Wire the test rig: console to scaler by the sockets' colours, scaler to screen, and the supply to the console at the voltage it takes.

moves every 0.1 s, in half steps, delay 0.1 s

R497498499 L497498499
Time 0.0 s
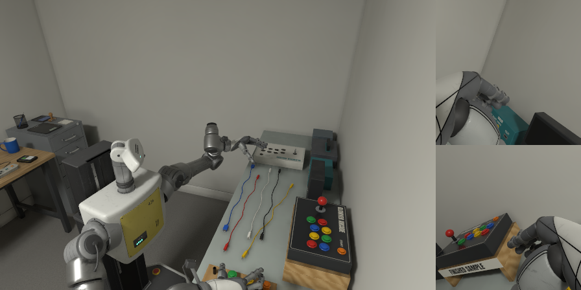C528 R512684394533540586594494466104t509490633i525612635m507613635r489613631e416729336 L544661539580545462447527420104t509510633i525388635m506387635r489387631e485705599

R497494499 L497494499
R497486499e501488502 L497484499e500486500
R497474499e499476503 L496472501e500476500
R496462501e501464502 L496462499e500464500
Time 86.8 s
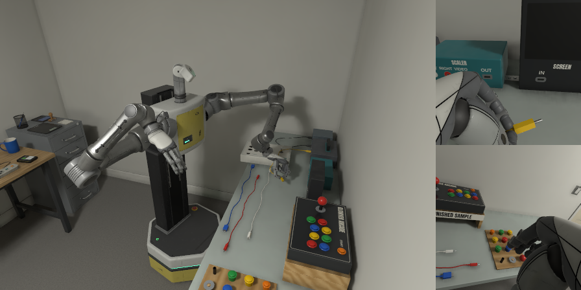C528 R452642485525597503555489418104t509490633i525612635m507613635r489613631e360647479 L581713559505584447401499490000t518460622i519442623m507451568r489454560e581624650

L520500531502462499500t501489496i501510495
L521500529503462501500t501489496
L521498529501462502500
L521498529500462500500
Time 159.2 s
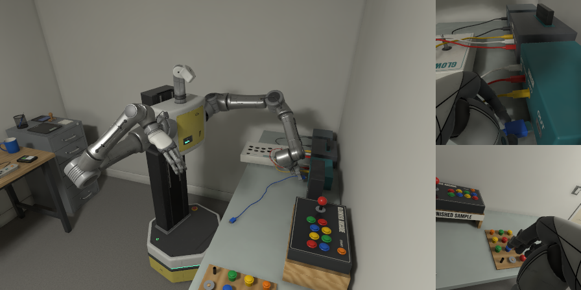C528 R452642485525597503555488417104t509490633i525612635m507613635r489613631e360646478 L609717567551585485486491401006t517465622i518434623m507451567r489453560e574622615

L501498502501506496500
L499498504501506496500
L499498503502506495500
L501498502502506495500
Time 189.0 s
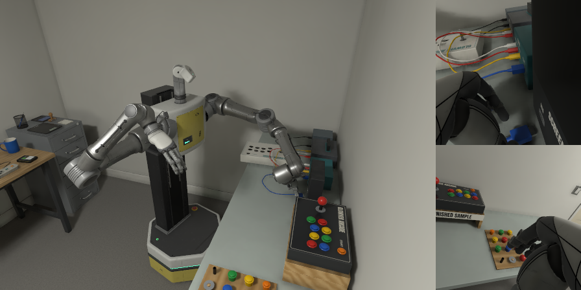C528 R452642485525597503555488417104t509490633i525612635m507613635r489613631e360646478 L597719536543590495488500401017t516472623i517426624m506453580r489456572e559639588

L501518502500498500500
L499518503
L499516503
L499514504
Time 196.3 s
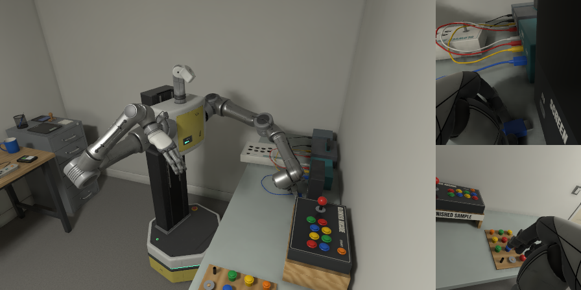C528 R452642485525597503555488417104t509490633i525612635m507613635r489613631e360646478 L597724536547588496492500400005t517465621i519435622m507453575r489456568e556644586

Lt503473489i505524486m500500497r500500497
Lt503473489m500500497r500499497
L499498504500504500500t503473489m500500497r500499497
L499494504500508500500t503473489m500500497r500499497
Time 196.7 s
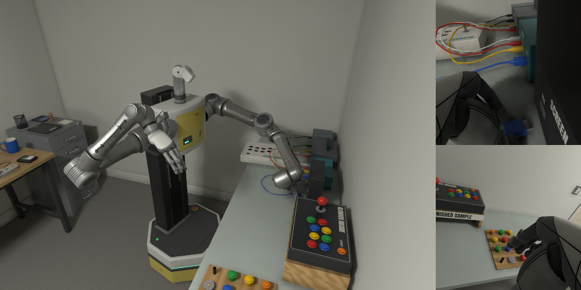C528 R452642485525597503555488418104t509490633i525612635m507613635r489613631e360646478 L597724536547588496492500400005t517465621i519435623m507453572r489456564e556644586

L499488504500510500500t503473488m500499497
L499484504500510500500t502478491i504520489r500499498
L499484504501510502500t502484494i503515493m500499498r500499498
L500486506501510502500t501488496i502511495m500499498
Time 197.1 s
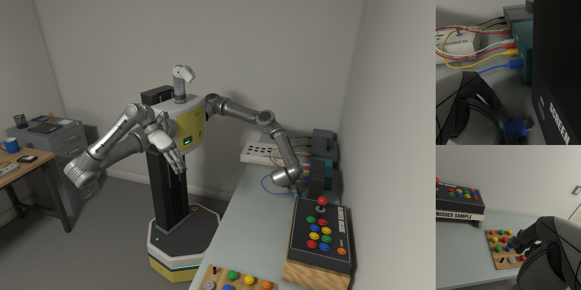C528 R452642485525597503555488418104t509490633i525612635m507613635r489613631e360646478 L597722536546588492484500401005t517465622i519435623m507452568r489455561e559641588

L503486508501510502500t501488496r500499499
L505486509500512500500t501488496m500499500
L507486508500512500500
L505486507501512502500
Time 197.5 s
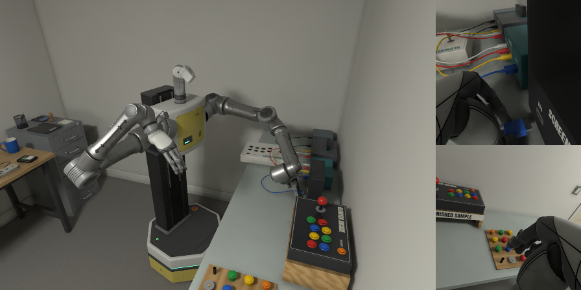C528 R452642485525597503555489418104t509490633i525612635m507613635r489613631e360646478 L598719537545589489476500403006t517465622i519435623m507451567r489453559e561637591

L505488507501510502500
L505490507500508500500
hold
L499496504500502500500
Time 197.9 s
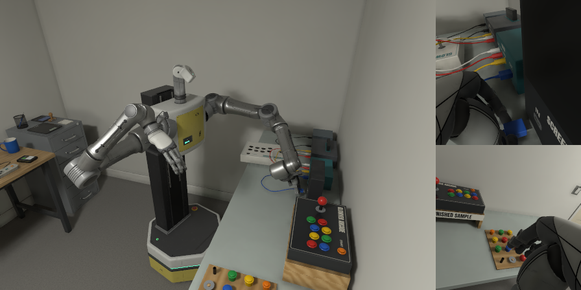C528 R452642485525597503555488418104t509490633i525612635m507613635r489613631e360646478 L599717537543589486469500405006t517465622i519435623m507451567r489453559e563634594

hold
hold
L503496501497500499500
L504496499495500498500
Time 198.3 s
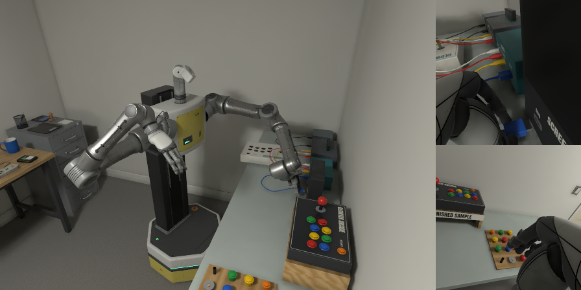C528 R452642485525597503555489417104t509490633i525612635m507613635r489613631e360646478 L599717537543589486469500405006t517465622i519435623m507451567r489453559e563633594

L506496498
L506496500497500499500
L504496501497500499500
L504496501497500499500
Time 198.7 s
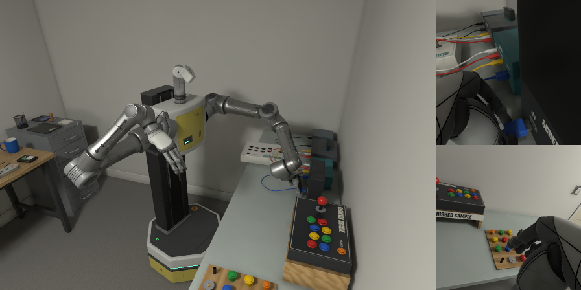C528 R452642485525597503555488418104t509490633i525612635m507613635r489613631e360646478 L601717537544588484469498405006t517465622i519435623m507451567r489453559e564633594

L506496500
L506498500
L506498500
L507498502t501486495i502512494r500500501
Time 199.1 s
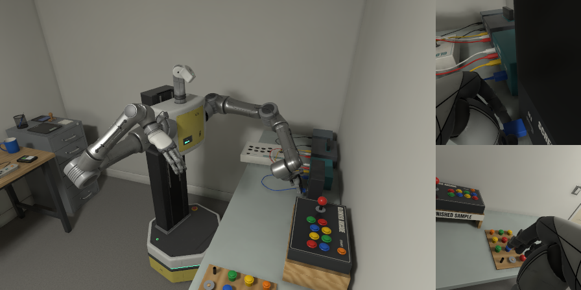C528 R452642485525597503555488418104t509490633i525612635m507613635r489613631e360646478 L601716536545588483469498405006t517465622i519435623m507451567r489453559e564633594

Lt502483494i503515493
L505500502t502481492i503518491
Lt502478491i504520489
Lt503475490i505522488
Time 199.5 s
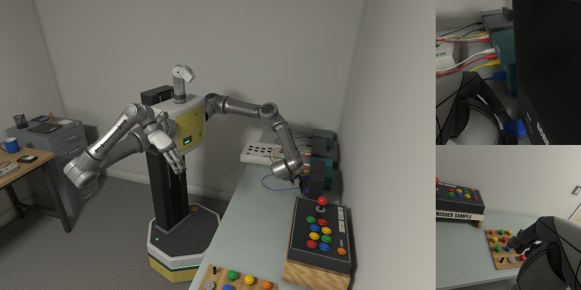C528 R452642485525597503555488417104t509490633i525612635m507613635r489613631e360646478 L602716536545588483469498405006t517465622i518435623m507451567r489453560e564633594

Lt503473488i505525486
Lt503473488
Lt503473488
L504500501t504470486i506527483
L506500500t504470485i506528482
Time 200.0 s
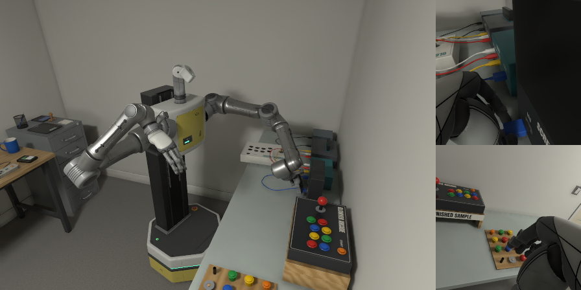C528 R452642485525597503555488418104t509490633i525612635m507613635r489613631e360646478 L602716536545588483469498405006t517465622i519435623m507451567r489453560e564633594

L508502499t504469485
L511502500504500499500t503469485
L513500500502500499500t503469485
L513502500494500500500t503469485
